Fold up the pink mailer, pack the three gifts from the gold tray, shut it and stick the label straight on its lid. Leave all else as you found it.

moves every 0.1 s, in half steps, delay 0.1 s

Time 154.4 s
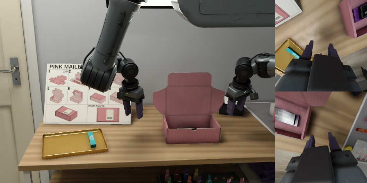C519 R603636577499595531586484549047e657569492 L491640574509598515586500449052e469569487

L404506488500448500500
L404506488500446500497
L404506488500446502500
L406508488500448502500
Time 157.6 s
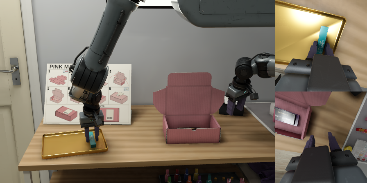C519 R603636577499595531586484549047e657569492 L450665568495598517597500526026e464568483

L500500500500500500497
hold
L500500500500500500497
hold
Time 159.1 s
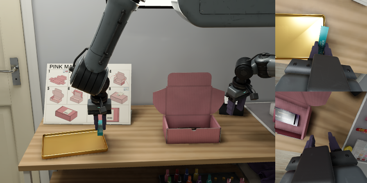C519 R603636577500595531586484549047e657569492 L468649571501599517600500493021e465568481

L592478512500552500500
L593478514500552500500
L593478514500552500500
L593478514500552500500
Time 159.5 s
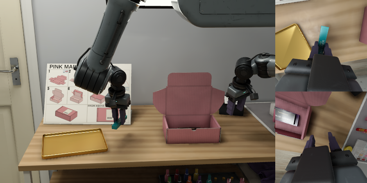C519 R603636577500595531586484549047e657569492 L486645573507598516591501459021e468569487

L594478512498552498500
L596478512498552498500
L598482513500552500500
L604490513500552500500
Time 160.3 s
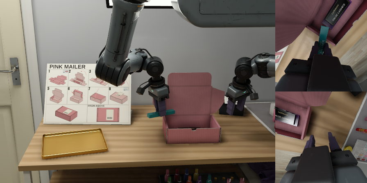C519 R603636577500595531586484549047e657569492 L532639579516599506533500405021e484568511

L614506511500544500500
L598508509500530500500
L574512505500518500500
L538508502
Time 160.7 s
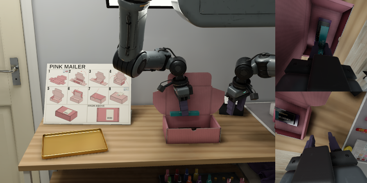C519 R603636577500595531586484549047e657569492 L555641581517598501504500400021e497565521

L512502499
hold
hold
L500526500
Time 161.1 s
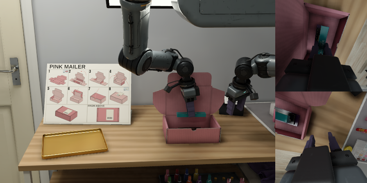C519 R603636577500595531586484549047e657569492 L558642581517599501503500400021e498565521

L500554500
L500564498500498500500
L500558500
L500542500
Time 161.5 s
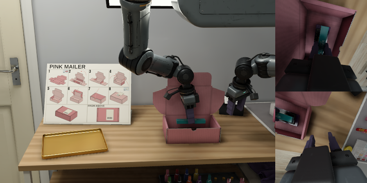C519 R603636577500595531586484549047e657569492 L558655581517598500503500400021e499564522

L500524500500500500514
L500510502
hold
L500500500
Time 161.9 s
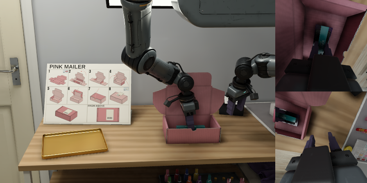C519 R603636577500595531586484549047e657569492 L558658581517598500503500400022e500563523

hold
hold
L500496500
L500478500
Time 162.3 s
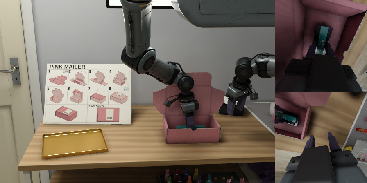C519 R603636577500595531586484549047e657569492 L558657581517598500504500400035e500564523

L500456498
L496440498504500502500
L492436494510500504500
L486448489520498509500
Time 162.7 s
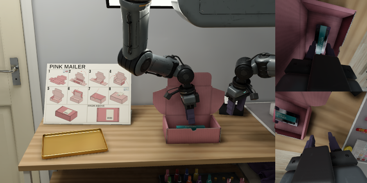C519 R603636577499595531586484549047e657569492 L557644580515599507504506400035e496565519

L481464481529496513503
L479474475535496518500
L479480473537498518500
L481486477533498514500
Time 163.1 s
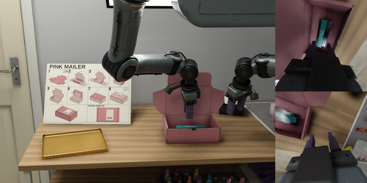C519 R603636577499595531586484549047e657569492 L552638575502595533504532405038e481566513

L483490481526498511500
L490494492
L498498498504500502500
hold
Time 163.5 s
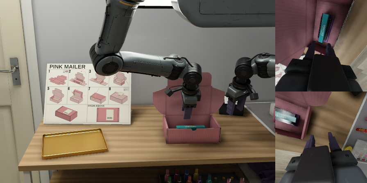C519 R603636577499595531586484549047e657569492 L551637573498591541503541409038e474563515

hold
hold
hold
Re492504494
Re481510481
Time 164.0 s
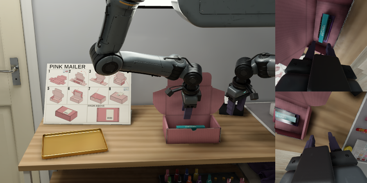C519 R603636577500595531585484549047e657569491 L551637573498591541503541409038e474563516

Re473512473
Re471512473
hold
R500500500500500500500e490502492
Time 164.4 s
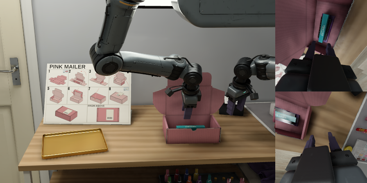C519 R603636577499595531586485549047e652571486 L551637573498591541503541409038e474563515

hold
R500500500
hold
hold
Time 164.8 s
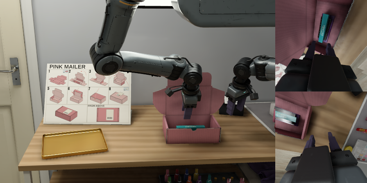C519 R603636577499595531585485550047e651571485 L551637573498591541503541409038e474563516

R490486504500488494500 L484486505498500502500
R480470509503474488500 L465470512498500508503
R469456515505462480500 L449458518497500514500
R465450514505456472500 L443450519497500518500
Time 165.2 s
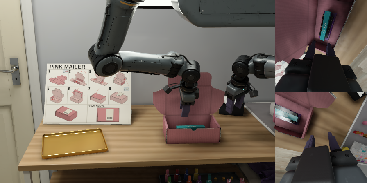C519 R600631578501595532577479560047e652571490 L546633575495592540501540408038e473564512

R461446516501454470500 L439446521495498518500
R461446518497454470500 L439446523493498516505
R465450524489454477500 L443446527490498508500
R474454535481456485500 L450448534482498499500e593538444
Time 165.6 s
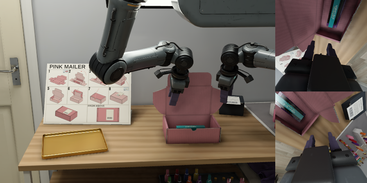C519 R592619582510593534544465582047e643572499 L532621580484592535497535407043e480570502

R484464543472458493500 L464456546472496491500e633528472
R492472548468460501500e353500527 L481466553467496484500
R495484532476472503500e409492524 L496480538477500487500e589494526
Re469496511 L503492512492500496503e516498507
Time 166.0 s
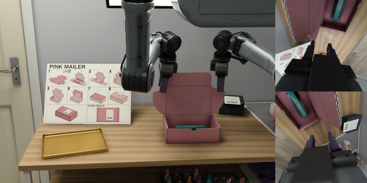C519 R588612591504598517515483597047e615573503 L526612590492598516501516401043e507573501

L502502496500500500500e482502493
R502500500 Le476502491
Le478502493
Le480502495
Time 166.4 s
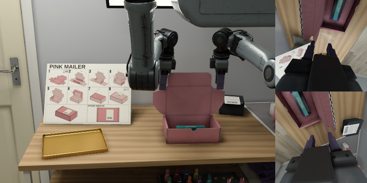C519 R588612592504599515513484598047e615573504 L526612590493599514501514401043e503573499

hold
Le482500499
hold
Re512504493
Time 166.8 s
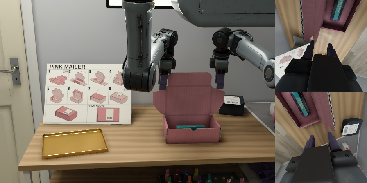C519 R588612592504599515513484598047e615573504 L526612590493599514501514401046e499574499

Re520504491
Re520504491
Re520502493
Re520502495
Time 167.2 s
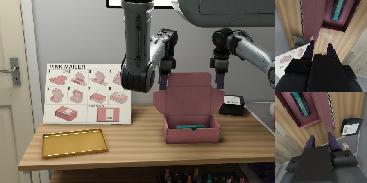C519 R588612591504599515514484598047e619574502 L526612590493599514501515401046e499574499

Re520500497
Re518500499
R500500504498498502500e510500504 L500498502498500500500
R501496522486486505500 L499496524486500491500
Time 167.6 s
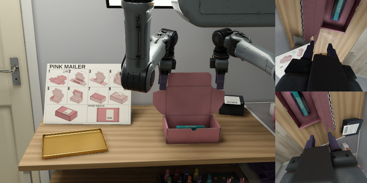C519 R588612592504599514513485598047e623574503 L526612590493599514501514401046e500574499

R498492542473474511500 L500492548473498481500
R496498544475478515500 L502498546475500479500
R497510528483488511500 L503508526485500485500
R500514506492494506500 L500514506492500494500
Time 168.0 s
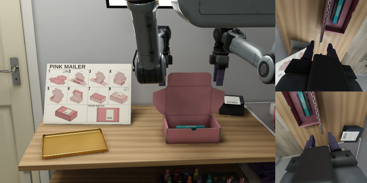C519 R588612599494600499500501600047e610570513 L526612599505600499502498400046e512569511

R500504504
R500500502
hold
hold
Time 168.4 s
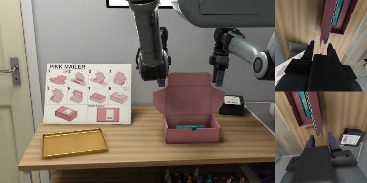C519 R588613600493600497498503600047e609570514 L526613599507600497502496400046e512568512

hold
R500514500500500500491 L502512498502498500491
R498526502502498500474 L502526496502498500474
R498532500 L502534496
R498530500502500500467 L502530498502500500465
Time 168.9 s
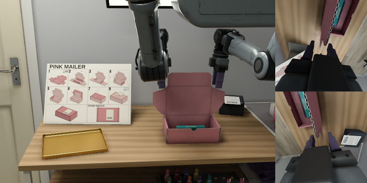C519 R588617600493600497497502600038e610570513 L526616599507600498503497400046e512569511

R498522500500500500500 L502522500
R498512498 L500514500
hold
R500502500 L500500500
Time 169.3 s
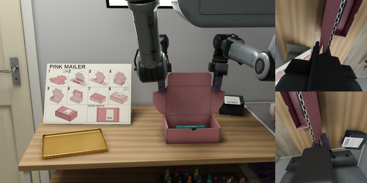C519 R587621600493600498497502600012e610570513 L526621599507600498503498400011e511569510

R500500500500500500488 L500500500500500500489
L500500500
R500500500500502500500 L500500500500498500500
R500500498500514500500 L500500496500484500500
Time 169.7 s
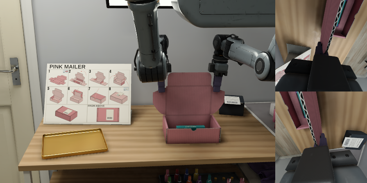C519 R587621600493600498497502600002e610570513 L526621599507600498503498400002e511569510

R498500494500528500500 L500500494500470500500
R498500492502536500500 L500500492500466500500
R498500492502536500500 L502500492502464500500
R498500492502536500500 L502500490502464500500
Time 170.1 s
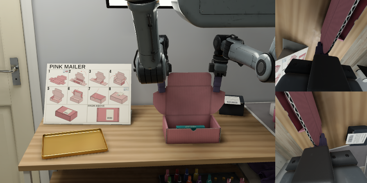C519 R587621598493600500521501598002e612571510 L527621597507600501528499404002e510571507

R498500490504536500500 L504500490504464500500
R498500490504536500500 L504500490504464500500
R497500488504536500500 L505500488504464500500
R496500490506536500500 L504500490506464498500
